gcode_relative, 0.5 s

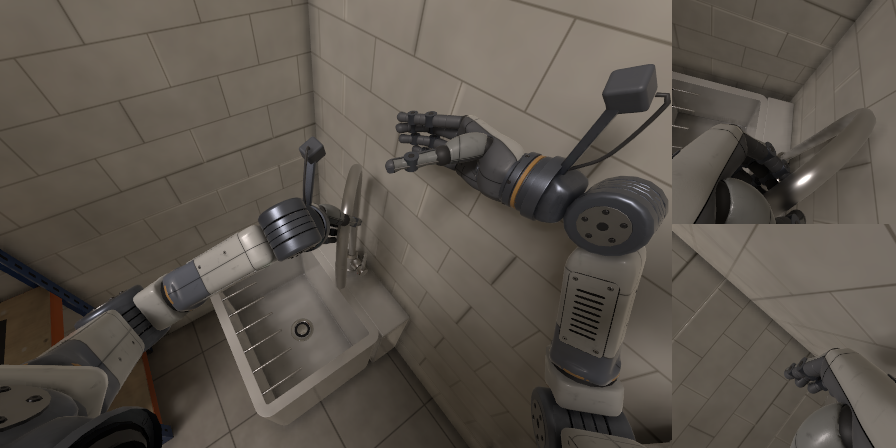R 441 -1 972, 4 99 -16, 99 -6 -11, 96, tips 15 -12 123, 21 106 124, 4 106 125, -13 107 122, -28 104 102. L 462 65 772, 50 -65 -58, -44 -76 48, 19, tips 15 -30 124, 21 -64 125, 4 -64 125, -13 -65 122, -28 -67 109. Camera 114 16 1194, 62 13 -78, 21 -98 0

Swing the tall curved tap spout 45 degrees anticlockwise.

T2 G91 G1 X-0.8 Y0.0 Z0.0 A0.0 B0.0 C0.0 S37.9
T2 M100 (thumb) -0.1 12.8 0.0
T2 M100 (index) 0.1 -14.8 0.0
T2 M100 (middle) 0.0 -11.9 0.1
T2 M100 (ring) 0.0 -13.2 -0.8
T2 M100 (little) -0.1 -13.3 0.5
